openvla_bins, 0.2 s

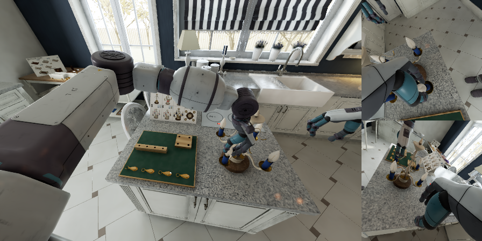R 678 69 575, 0 77 63, -82 -36 44, 46, tips 21 25 153, 30 91 154, 6 92 154. L 231 142 565, -42 72 55, -90 -27 -33, 27, tips 22 -35 153, 29 -81 154, 6 -83 154. Base. Head 13 40. Camera 697, 0 -77 -64

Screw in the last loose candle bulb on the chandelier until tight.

128 128 128 128 128 128 99 128 128 128 128 128 128 128 128 128 127 128 128 128 189 177 24 128 128 128 128 128 128 128 128 128 128 128 128 128 128
